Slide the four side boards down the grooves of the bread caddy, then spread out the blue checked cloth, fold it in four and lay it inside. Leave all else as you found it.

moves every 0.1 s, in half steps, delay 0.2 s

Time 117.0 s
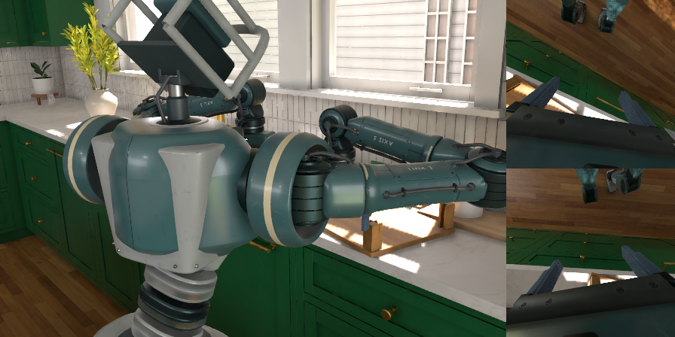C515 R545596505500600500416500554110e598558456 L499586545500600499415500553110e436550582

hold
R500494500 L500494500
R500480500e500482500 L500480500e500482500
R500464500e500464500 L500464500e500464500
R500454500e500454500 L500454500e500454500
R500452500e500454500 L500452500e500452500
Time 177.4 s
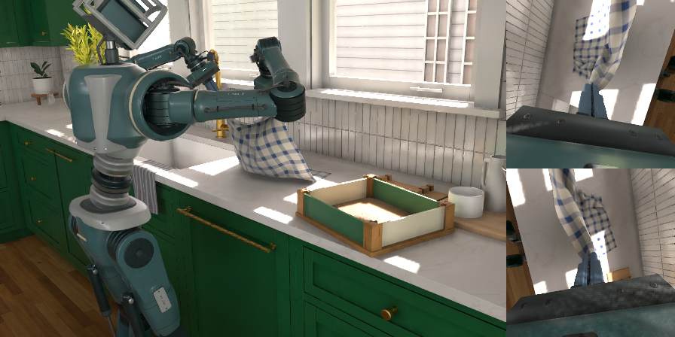C515 R518552664508584553567456560002e523538569 L470552720554584502433544440002e373531740

R548414521515504483500 L533414545516504484500
R554418531517502482500 L545420549517502482500
R559424542517500479500 L552424552517500479500
R565428550519500478500 L561428555519500478500
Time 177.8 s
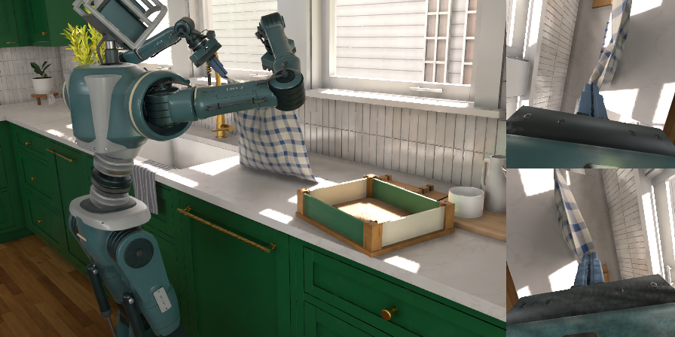C515 R528533668520577561562442553002e522532573 L477533730564577509438558448002e377526739

R568432555521502477500 L568432558521500477500e534480489
R569436557521502477500 L570436559521500477500
R570436559521500477500 L569436560519500478500
R573440562519500475500 L572440560518500476500
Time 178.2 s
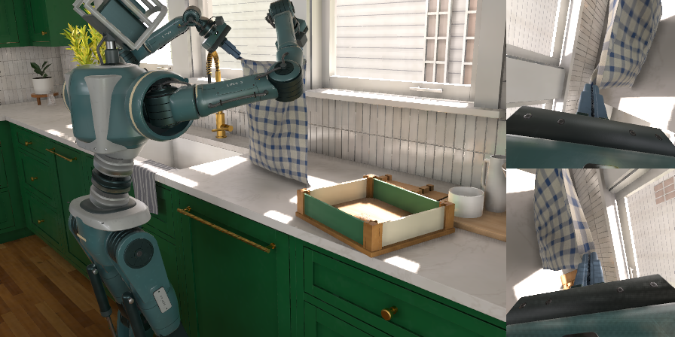C515 R545516682533561572550424542002e522528581 L493516744577561520450576459002e385522737

R574450564518500476500 L573450562519500475500
R577462564519500478500 L577464564519500478500
R578474566519500478500 L579474565517500479500
R580486567517500479500 L583486567517500479500
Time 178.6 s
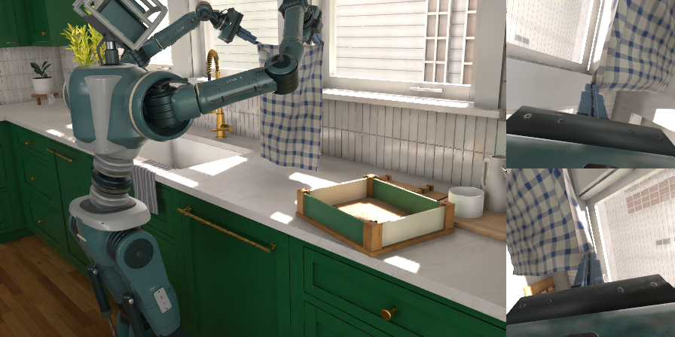C515 R561506695541544580536412531002e520525593 L509506758586545526463588470002e397520733

R579496568517500482500 L580496567517500479500
R563502554513500484500 L563502554513498484500
R546504539511502488500 L544504538511498488500
R534502530509502489500 L536502529509500489500
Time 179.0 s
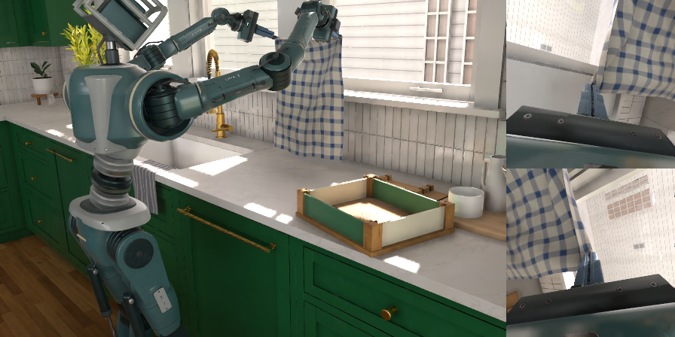C515 R575504707545532583525406522002e515525607 L523504770590531530475594479002e412521725

R531504528508500490500 L534504526508500490500
R512520511500500500500 L514520510500500500500
R487536487492500510500 L486536490492500510500
R468544471488500515500 L464544476488500515500
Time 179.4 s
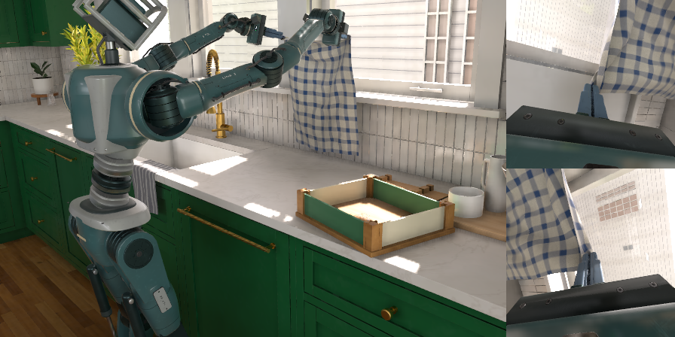C515 R581507712547527584522404519002e511524614 L529507774591527531478596482002e421521719

R457550464487500516500 L455550465487500516500
R451558458485500517500 L451558458485500517500
R447566453486500519500 L446564455483500518500
R443568451486500519500 L442568452483500518500
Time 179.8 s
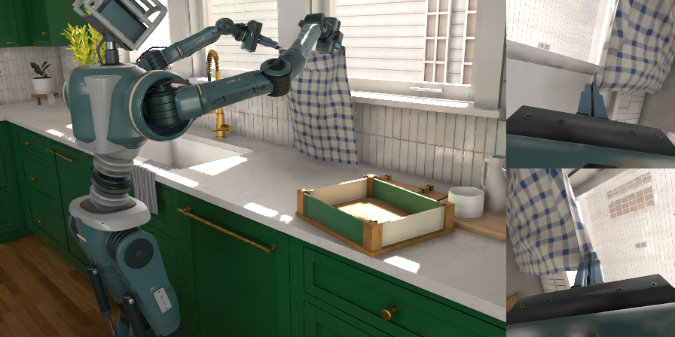C515 R571519704543541581533410528002e518531602 L519519766587541528467590472002e407526730

R441568448483500518500 L441568451483500518500
R440568449483498518500 L440568449483500518500
R441570451484498520500 L440570449484500520500
R442576450482500524500 L441576451483500521500
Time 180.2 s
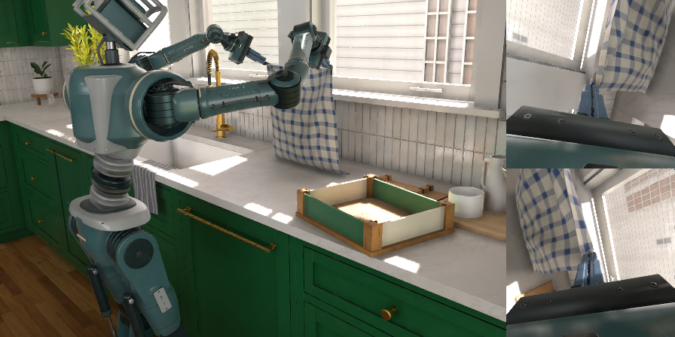C515 R560532694538553576543417536002e522537588 L508532757581553524457582463002e394531737

R442582450481500525500 L441582451479500523500
R441584451478500524500 L441584451478500524500e461512509
R440584449478500524500 L441584451479500526500
R440584449479500526500e499516460 L440584449479500526500
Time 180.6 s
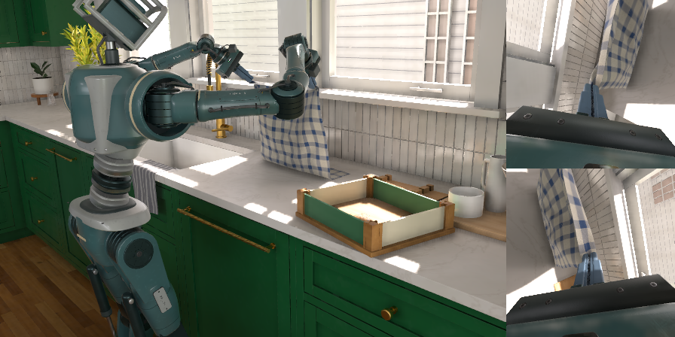C515 R547549683527569567556432547002e523542579 L495549746571568515444568453002e384535740

R440584449481500525500 L441584448479502523500
R441584451479500523500 L442582450479502523500
R441582451478498524500 L441582451479500523500
R440582449479498526500 L440582449479500526500
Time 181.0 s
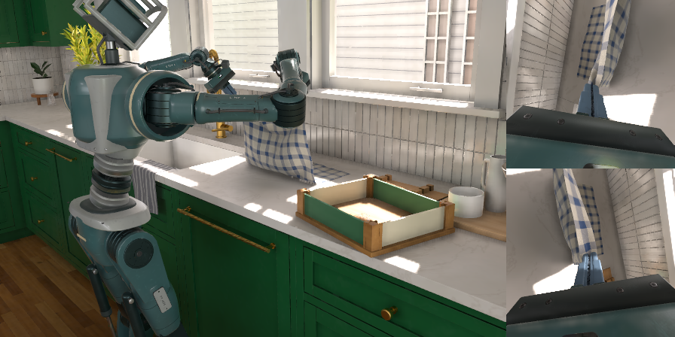C515 R532570671512583554568453557002e523546571 L480570733556583502432547443002e377539741

R441582448481500525500 L440582449479500526500
R441582448479500523500 L440580449479500523500
R440580449478500524500 L440580449479500523500
R437576448476500528500 L437576448476500528500
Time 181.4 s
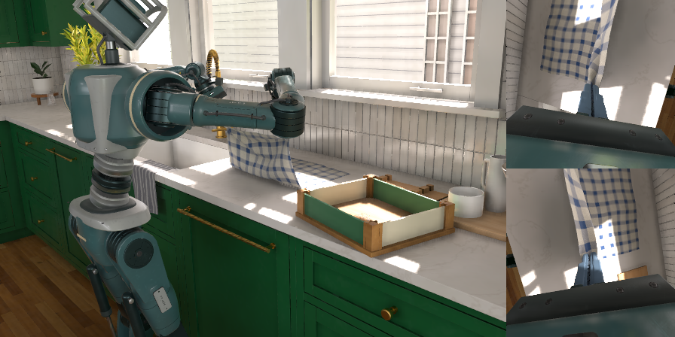C515 R521586661498590543574473562002e522551565 L468586724542590490426527438002e372545741

R436570447473500532500 L436570447473500532500
R437564446470500537500 L436564447470500537500e502514499
R436560444466500539500 L435560445467500541500
R441558451466500539500e498518511 L443556451468500538500
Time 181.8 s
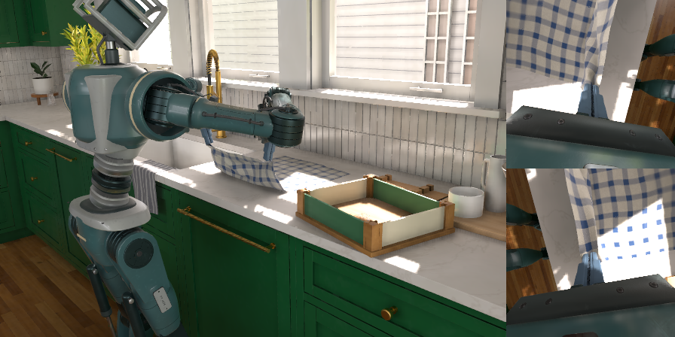C515 R507601650475594524577504564002e520556562 L454602712519594472424496436002e370549741

R452558460468500536500 L451558458470500537500
R471560474474498529500 L469560475475500531500
R488562489481500522500 L489562491481500522500
R502556503488500515500 L504556502487502513500
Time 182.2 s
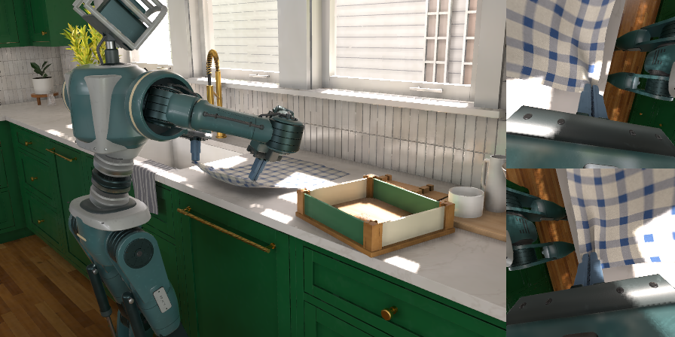C515 R496616641449586502570541559002e520562565 L444616703493586450430460441002e374556740

R511548509493500507518 L511548509493500507518
R510530508497500502500 L508530509498500504500
hold
L500500500
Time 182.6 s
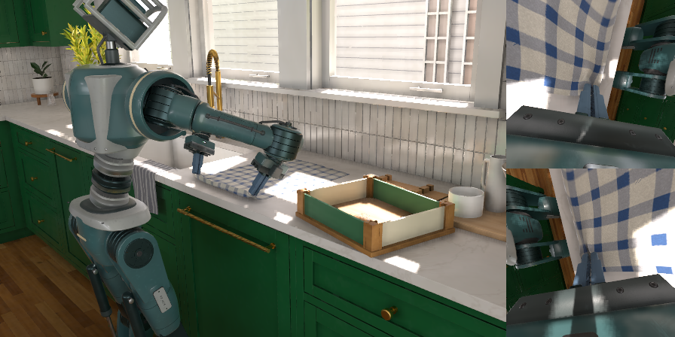C515 R498624642444583498568547557012e519567571 L445624705488583445432453443012e379561738

hold
hold
hold
R498472497509500489500 L497470499509500489500
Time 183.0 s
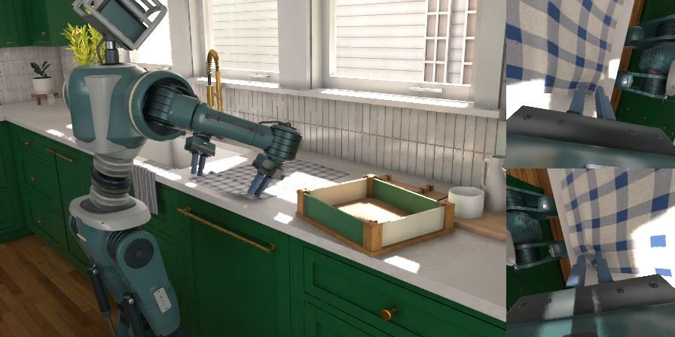C515 R498624642444583498568547557019e519567571 L445624705488583445432453443019e380561738

R499442498519500478517 L500442500519500478517
R516436513521500477500 L516438513521500477500
R538452532516500480500 L537454530516500480500
R563472552513500484500 L562472553513500484500
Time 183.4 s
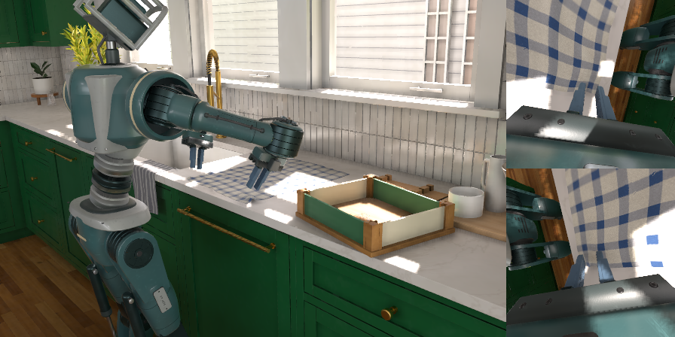C515 R498615643455589507572532561031e520562565 L446615705499589455427468439020e374556740

R575484563514500486500 L574482564512500485500
R579486565512500485500 L578484566512500485500
R579486565512500485500 L579486568512500485500
R580486567512500485500 L579486568513500487500
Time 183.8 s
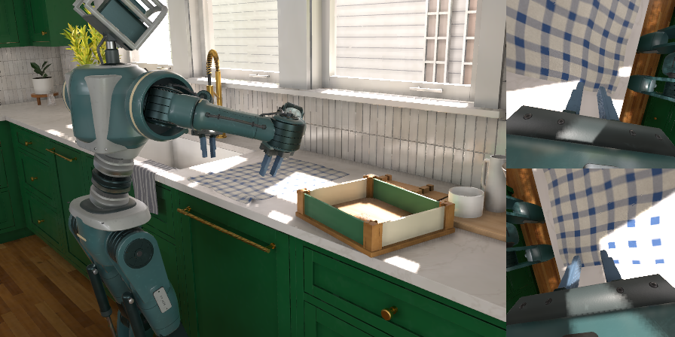C515 R514610655465593516575518563036e521560573 L461610718509592463424482437035e381554739

R579486565512500485500 L576488567513500487500e555486489
R564488553511500488500 L564488556511500488500
R548492540508500490500 L547492541508500490500
R531496525506500494500 L529494526506500494500
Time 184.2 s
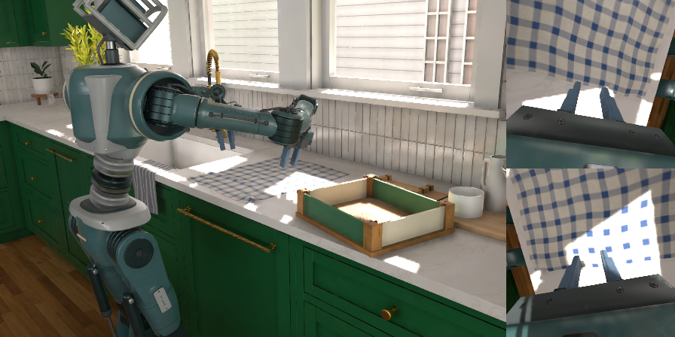C515 R530607668474594524576505564036e521558585 L477607732518594471423495436036e393552737

R517498515504500495500 L517498515504498495500
R507498507 L507500507
R502498503 L502500503502500499500
hold
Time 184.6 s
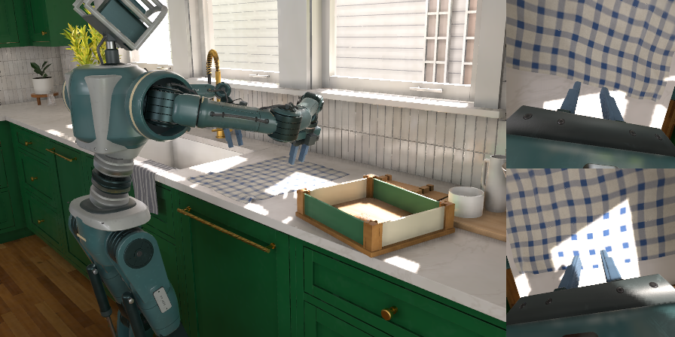C515 R535606672478594526576500565036e521558588 L482606736522594474424500435036e396551736

hold
hold
hold
R505526489500502500500 L511526488500502500500
R510552479500504500500 L521552477
